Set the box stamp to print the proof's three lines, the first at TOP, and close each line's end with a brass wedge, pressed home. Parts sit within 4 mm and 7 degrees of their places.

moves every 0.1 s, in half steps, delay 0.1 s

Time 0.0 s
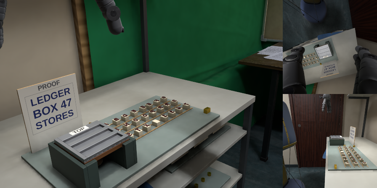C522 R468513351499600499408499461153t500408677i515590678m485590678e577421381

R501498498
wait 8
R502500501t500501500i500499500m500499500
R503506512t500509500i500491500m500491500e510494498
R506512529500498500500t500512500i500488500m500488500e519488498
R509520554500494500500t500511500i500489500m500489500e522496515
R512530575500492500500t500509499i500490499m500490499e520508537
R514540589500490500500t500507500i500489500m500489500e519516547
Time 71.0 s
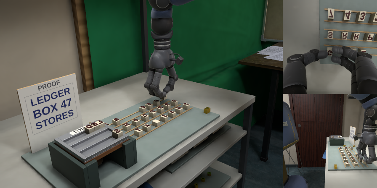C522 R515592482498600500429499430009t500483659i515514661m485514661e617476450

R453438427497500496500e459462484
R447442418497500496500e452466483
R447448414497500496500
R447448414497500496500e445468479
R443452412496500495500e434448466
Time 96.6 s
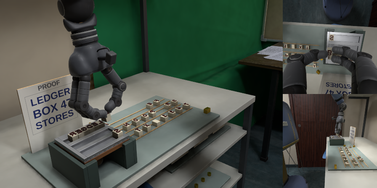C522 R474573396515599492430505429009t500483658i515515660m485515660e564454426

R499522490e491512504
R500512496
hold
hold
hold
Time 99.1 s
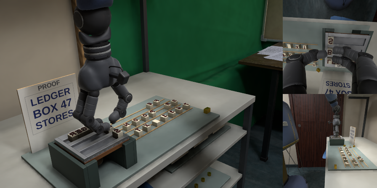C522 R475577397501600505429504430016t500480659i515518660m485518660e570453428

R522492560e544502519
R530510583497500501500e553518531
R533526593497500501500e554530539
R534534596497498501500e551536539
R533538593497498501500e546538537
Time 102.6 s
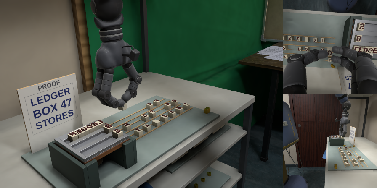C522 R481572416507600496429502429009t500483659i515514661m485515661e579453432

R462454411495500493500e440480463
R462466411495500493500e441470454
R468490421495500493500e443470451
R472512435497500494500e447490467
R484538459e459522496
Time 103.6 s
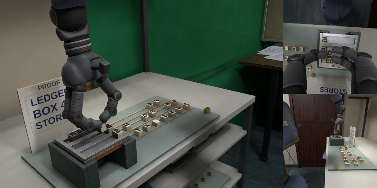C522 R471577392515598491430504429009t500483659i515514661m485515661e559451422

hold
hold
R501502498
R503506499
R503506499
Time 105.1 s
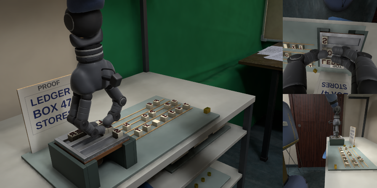C522 R472579393503600504429505429009t500484659i515515661m485515661e564450424

hold
Rt500502499i500498499m500498499
R502500496t500499500i500499500m500499500
Rt500498500i500502500m500502500
R502496496t500497500i500503500m500503500
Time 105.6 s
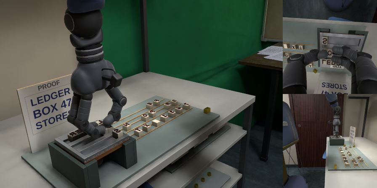C522 R472579393503600504429505429009t500483658i515515661m485515661e565450424

R501482498t500496501i500505500m500505500
R506470506t500497500
R521476525499500502500m500502500e536488508
R538492548i500500499
R551510569499500502500m500500499
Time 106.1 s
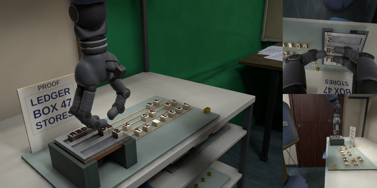C522 R475575397502600504429504429018t500480659i515519661m485519661e569448424

R559526580498500504500e574526547
R561536584496500503500e577532547
R562540579496502503500e572536544
R557544575e567538541
R553546570499500502500e560538537
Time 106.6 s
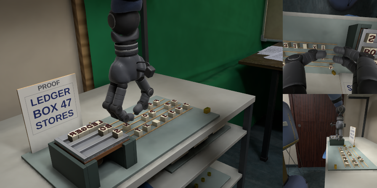C522 R492585420499600501429500430017t500479659i515519660m485519660e592456437

R543552555e542540532
R529550539500500500500e527536526
R514542517500500500500e508530518
R504530505
R499514497
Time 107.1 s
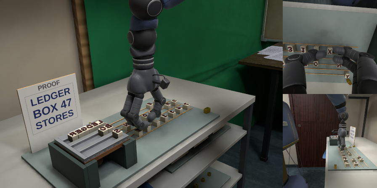C522 R499598430499600499429499430017t500479659i515519660m485519660e598464443

hold
hold
hold
Rt500505500i500495500m500495500
hold
Ri500495500
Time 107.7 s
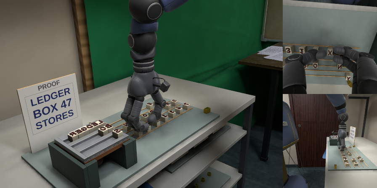C522 R499598430499600500429499430016t500480659i515518660m485518660e597464443

R500496496t500504500i500495500m500495500
Rt500499500i500499500m500495500
Rt500500499i500499499m500499499
Rt500502497i500498498m500499498
hold
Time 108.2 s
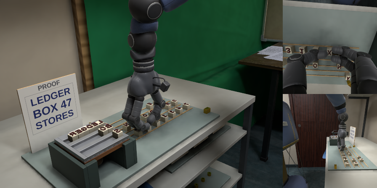C522 R499598430499600500429499430009t500482659i515514660m485513660e597464443

Rt500504498i500497499m500498499
hold
R499494497
R499482497
R497466494
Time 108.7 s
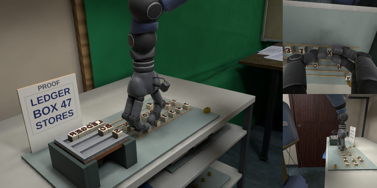C522 R499598430499600500429499430009t500483658i515514660m485514660e598463443

R487446482498500499500
R475432466497500496500e479464475
R462428449498500495500e458458468
R453428440498500492500e444460465
R449434435496500491500e438466464
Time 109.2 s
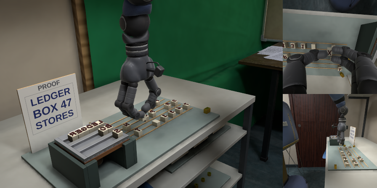C522 R493583422501600498429500430009t500483658i515514660m485514660e591453436

R448440433496500491500e434470462
R445444429496500491500e431474460
R444448426496500491500e429478459
R441454425495500493500e427482458
R441464425495500493500e426488460
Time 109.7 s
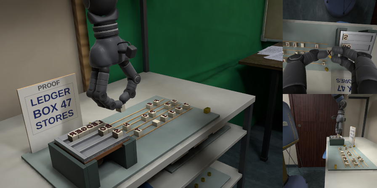C522 R479568404509599495429503429009t500483658i515514660m485514660e573445424

R449488431497498494500e429502468
R458516443497500494500e435518481
R474540465e451530498
R486552483498500499500e467536510
R497546494
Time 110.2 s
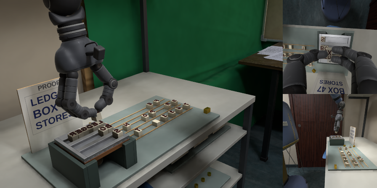C522 R468571390515599492430505429009t500483658i515514660m485514660e558449420

R500530496
R500512496
hold
hold
hold
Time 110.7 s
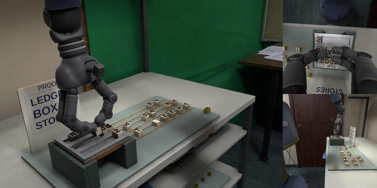C522 R468576389515599492430504429009t500483658i515514660m485514660e557452421

R501502498496500503500
R503506499495502504500
R504506502
R502504501501500503500
R501502498504500505500
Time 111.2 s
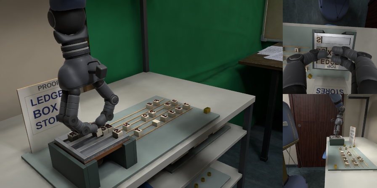C522 R468578390512599489429501430009t500483658i515514660m485514660e559454424

R504502497509500509500
R506502497515500515500
R507502495519500519500
R505500496513500514500
R500498496506500506500
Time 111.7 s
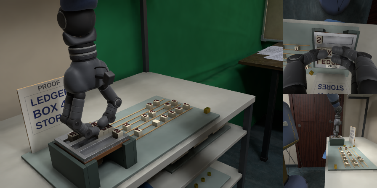C522 R469579390502600499429501430009t500483658i515514660m485514660e564452425

hold
R499498497
Rt500502499
Rt500501500i500499500m500499500
R502498496t500499500i500501500m500501500
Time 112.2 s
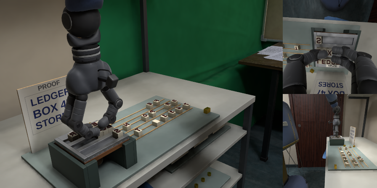C522 R469579390500600502429501430009t500483659i515514660m485514660e565452425

Rt500498500i500503500m500503500
R500496496t500496500i500504500m500504500
R503482499t500497500i500504500m500504500e506490497
R508470507e518482496
R525476530e535488508
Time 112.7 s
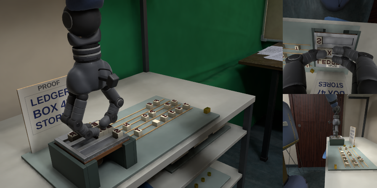C522 R470577390500600502429501430016t500479659i515518661m485518660e567449425

R544492553501500498500
R558506573504500497500
R565518581504500497500e561510531
R567526582504500497500e560512528
R566528579503498495500
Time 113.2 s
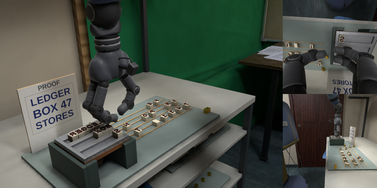C522 R482577405501600503429503430017t500479659i515519661m485519660e579450430

R566532579504498493500
R563536580505500496500e546524528
R563540577505500496500e546522525
R559542571505500496500e539526524
R547548555e529540530
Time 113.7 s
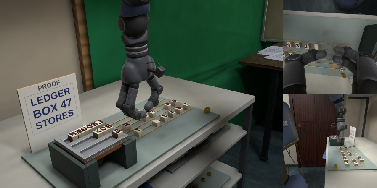C522 R501588430505600506430507429017t500479659i515519661m485519660e596456438

R534550539504500497500e524562540
R517542519e511558534
R506532506
R499514497
hold
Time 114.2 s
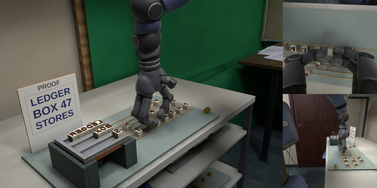C522 R507600438506600507430509429017t500480658i515519661m485519660e598466444

hold
hold
R500498500500502500500t500506500i500495500m500496500
Ri500494500m500495500
R499498497502502501500t500506500m500495500
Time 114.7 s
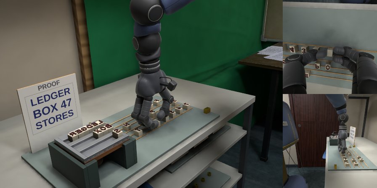C522 R507600438506600507429510430013t500482659i515517661m485517660e598466445

R499498497t500504500i500494499m500495500
Rt500500499i500498499m500499499
Rt500502498i500497498m500498498
Ri500497497
Rt500504498i500496498m500497499
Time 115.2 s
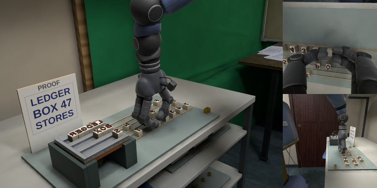C522 R507600438506600508429510431009t500483659i515514661m485515660e598466445

Rm500497499
hold
R499496497
R499482497
R497464494
R485446478502500501500
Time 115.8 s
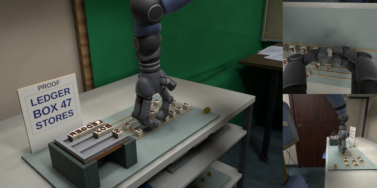C522 R507598438506600508429510431009t500483659i515514661m485515660e599465444

R471438461504500500500e478464477
R455434444506500501500e460456469
R448436433506500501500e450460466
R443440430506500501500e444462465
R444448428506500501500e439466462
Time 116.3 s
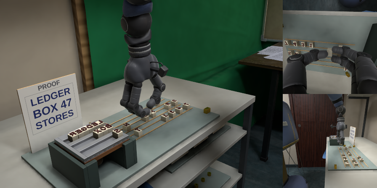C522 R497582425505599513429512431009t500483659i515514661m485515660e589453435

R443450425508500502500e436466458
R441452425508500502500e435468456
R440454422508500502500e430452437
R440458422508500502500e428442422
R438466421508500502500e428456427
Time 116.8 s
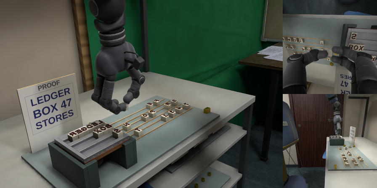C522 R481570406503598520428516432009t500483659i515514661m485515660e571440419

R438476421506500501500e426478439
R443496428506500501500e427498454
R451516439505500503500e431510464
R467540459504500502500
R485552478502500501500
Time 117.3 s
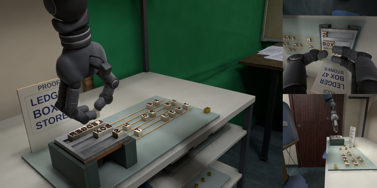C522 R467569388502597526428519433009t500483659i515514661m485515660e553439406

R496546491
R500530496
R502514496
hold
hold
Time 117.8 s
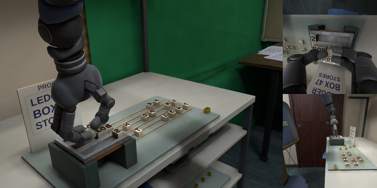C522 R466578386502597526428520433009t500483659i515514661m485515660e549443408

hold
hold
R498496495504500497500
R499496493505502496500
R499500493
R503506499501500498500
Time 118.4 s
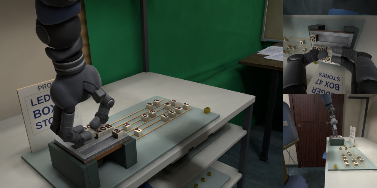C522 R465578386504596528428522434009t500483659i515514661m485515660e547443406

R504508500
R503504499
R501500498496500495500
R501500498491500491500
R499502502485500485500e490514506
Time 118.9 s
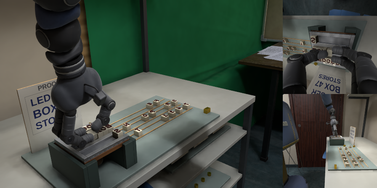C522 R466579386507596526429523434009t500483659i515514661m485515660e546445407

R498504504481500481500
R497502501487500486500
hold
R500498496500500500500
hold
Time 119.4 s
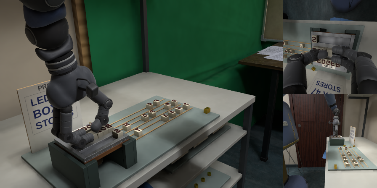C522 R466580387517597516431523431009t500483659i515514661m485514660e544447408

Rt500503498i500497498m500498499
Rt500501500i500499500m500499500
R498498499t500499500i500501500m500501500
Rt500498500i500502500m500502500
R501496498t500496500i500504500m500504500
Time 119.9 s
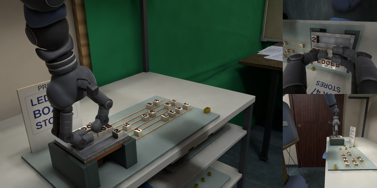C522 R466580387516597516431523431009t500483659i515514661m485515660e544447408

R504484500t500496500i500504500m500504500
R508472507i500504500
R524474527499500502500t500499500
R546484550i500501499e559492534
R563496568498500504500t500501500e578498549
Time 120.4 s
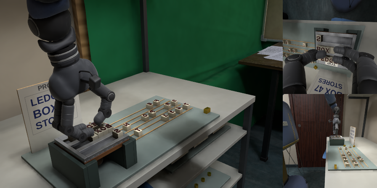C522 R470576391515598516431522431018t500479659i515520661m485519660e552444412

R568504576497500505500e588504560
R571510579494500506500i500499500e594512562
R569512579494500506500e595516559
R569512579494500506500e597520555
R570514577494500506500e598524554
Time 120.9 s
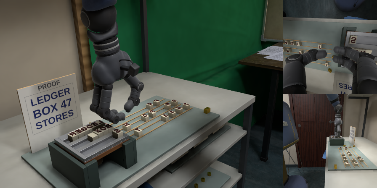C522 R488578412510599511430515430017t500480659i515519660m485519660e578446427

R571516578494502506500e600528550
R570518577494500506500e599530545
R569518579494500506500e597532539
R569520579494500506500e597538539
R568522576494500506500e603564549
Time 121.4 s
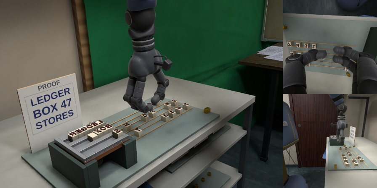C522 R507584434504600505429507430016t500480659i515519660m485519660e605454438

R568524576495500504500e599568545
R568528576495500504500e588556530
R562528570498500504500e575544521
R552532556499502502500e564560526
R538534539499500502500e547564526
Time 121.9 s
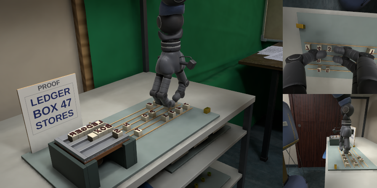C522 R524591454499600501429500430016t500480659i515518660m485519660e628469447

R521534520
R506526506
R497512496
R497502496
hold
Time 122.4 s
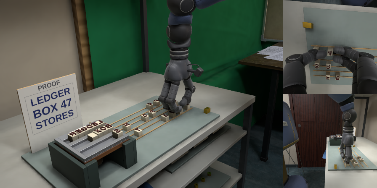C522 R528598459499600500429499430016t500480659i515518660m485519660e631475449

hold
Rt500505500i500495500m500494500
R500498500
Ri500495500
Rt500504500i500495500m500494500
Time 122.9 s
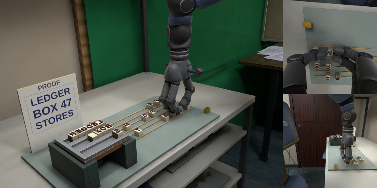C522 R528599459499600500429499430009t500484659i515515661m485515661e631475449

Rt500500499i500498499m500498499
Rt500502498i500498498m500497498
hold
Rt500504498i500497498m500496498
hold
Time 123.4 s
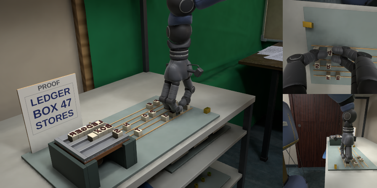C522 R528599459499600500429499430009t500483659i515514660m485514661e631475449

hold
R498480495
R494462490
R478446474
R460440453499500497500e461466488
R444442435497500496500e440460485
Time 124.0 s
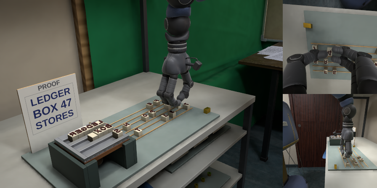C522 R525591456499600500429499430009t500483659i515514660m485514661e630472448

R436448426498500495500
R432452424498500495500
R433456422496500495500e424474486
R432460420496500495500e421474482
R432460420496500495500e418476478
